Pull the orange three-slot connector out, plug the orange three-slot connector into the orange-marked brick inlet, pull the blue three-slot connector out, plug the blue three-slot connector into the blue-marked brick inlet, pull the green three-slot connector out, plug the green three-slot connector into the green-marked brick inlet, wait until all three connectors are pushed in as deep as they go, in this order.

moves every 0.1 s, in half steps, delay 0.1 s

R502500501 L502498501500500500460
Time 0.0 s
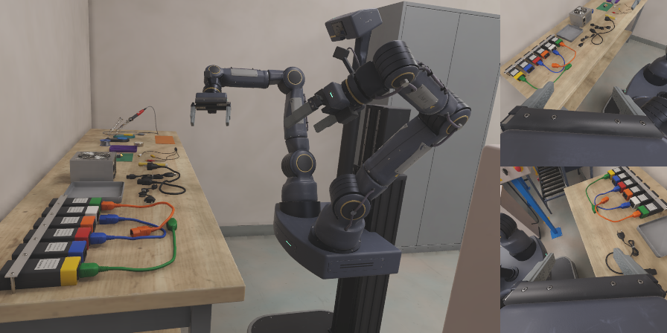C513 R468539574506568427400507499110e540498636 L532522462436561546566514573110e623510486

L497502503499498502460
L489506506500494506460
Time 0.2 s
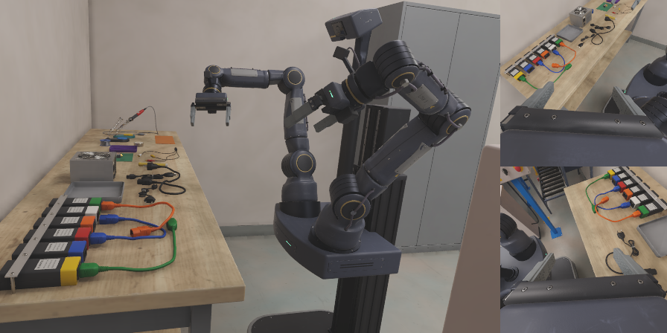C513 R468539574506568427400507499110e541498636 L532522462436561546566514574110e624510487

L474510511500488511500
L459516516500482517460
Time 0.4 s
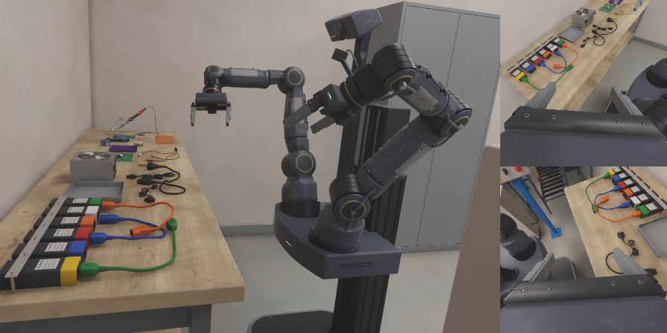C513 R468539574506568427400507499110e541498636 L529523463432559544563516576089e625511487

L449522520498476521460
L444522521497474523471
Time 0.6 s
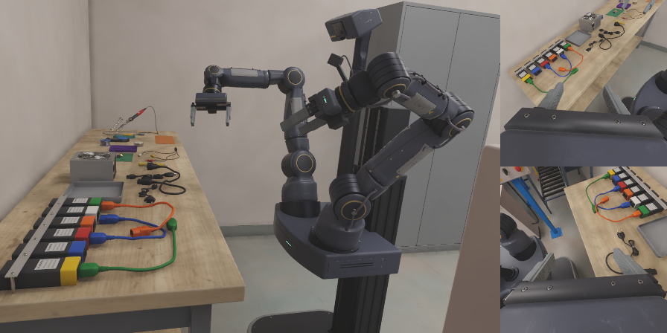C513 R468539574506568427400507499110e541498636 L524526465424554537555521581060e628512490

L444522521497472523500
L446524521497472523500
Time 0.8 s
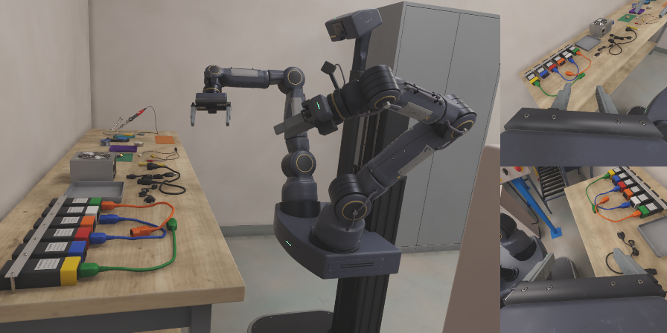C513 R468539574506568427400507499110e541498636 L518528467417548530545526585045e631513492

L448524522497472523500
L449522520496472520500
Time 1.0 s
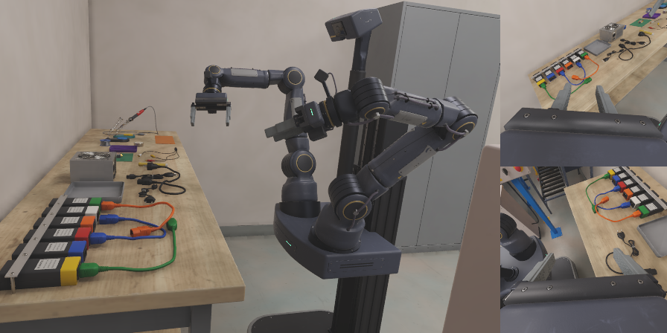C513 R468539574506568427400507499110e541498636 L512531469411541521534530589045e633514494

L449522519497472518500
L449522520498472516500
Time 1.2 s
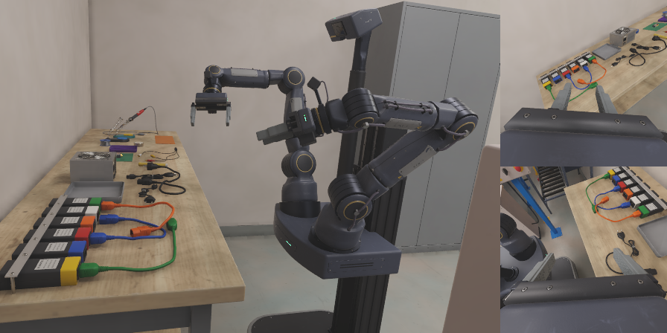C513 R468539574506568427400507499110e541498636 L507533471407536511524533592045e633514495

L449524520498474516500
L451522521496476516500
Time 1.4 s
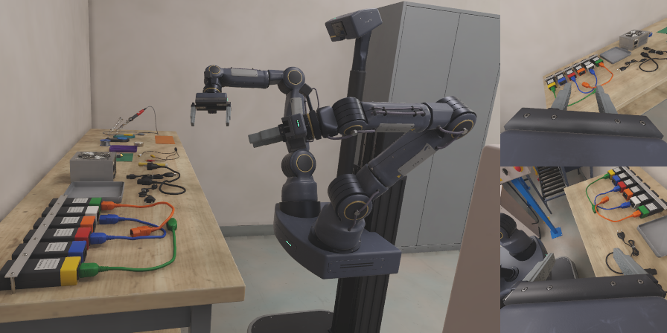C513 R468539574506568427400507499110e541498636 L502535473405531502513534593045e632513495

R500498500 L451524521497476514500
L451524521499476513500
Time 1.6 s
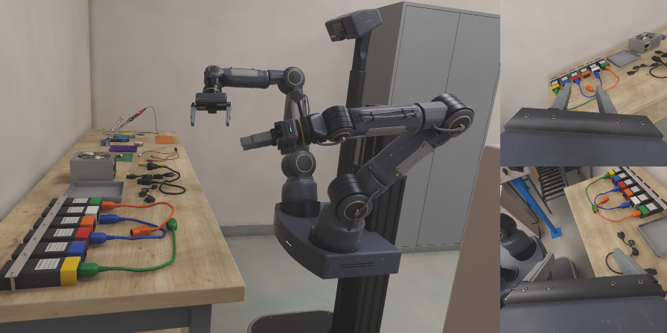C513 R468539574506568427400507499110e541498636 L496538475404526494503536593045e628511494

L448528522500478511500
L443530524501480509500
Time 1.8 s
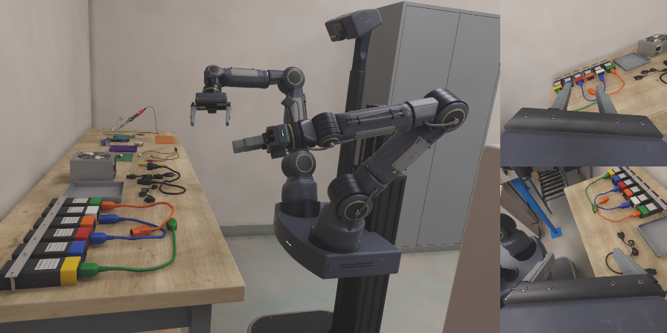C513 R468539574506568427400507499110e540498636 L491541477404522486495536593045e623507493

L429536527502480505500
L417542529506480500500
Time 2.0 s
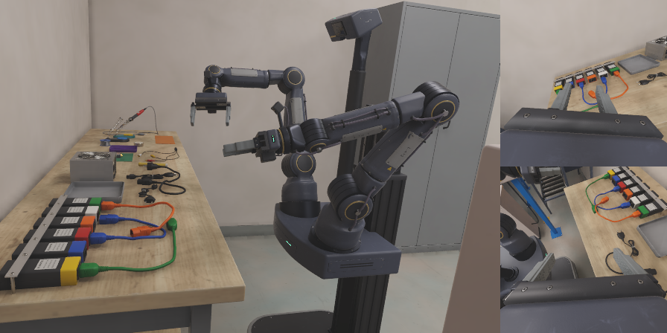C513 R468539574506568427400507499110e540498636 L484545480404521479487535593045e612502490

L410548531511482494500
L407550532513484488500
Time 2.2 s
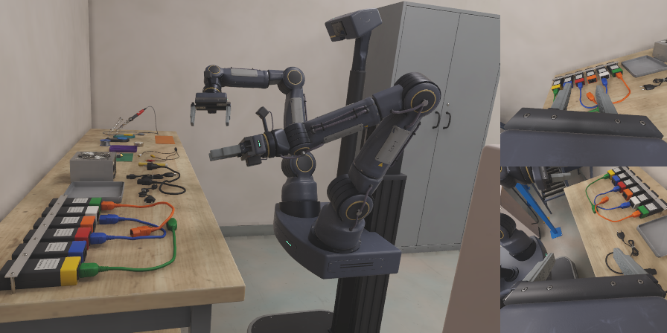C513 R468539574506568427400507499110e541498636 L474550483406523474482532593045e597498486

L407550532514484482500
L407550532515484478500
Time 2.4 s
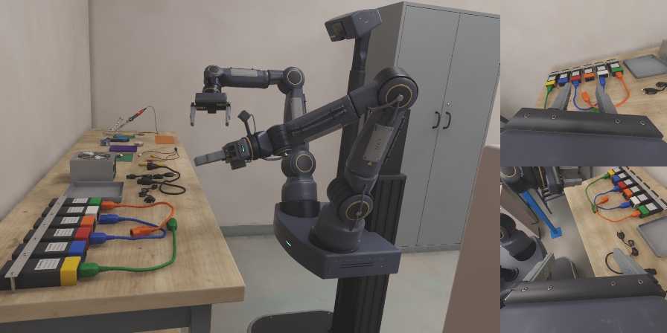C513 R468539574506568427400507499110e541498636 L464555486410530470478528593045e582498483

L412548531517486474500
L413548534517486473500
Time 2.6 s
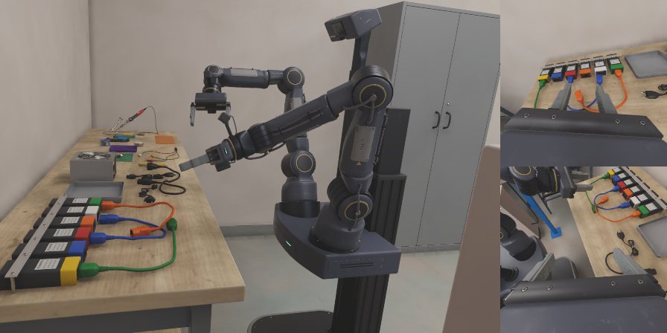C513 R468539574506568427400507499110e541498636 L455561489415541467475525594045e568499482

L413548534518488471500e381530502
L411550533519488469500e377540505
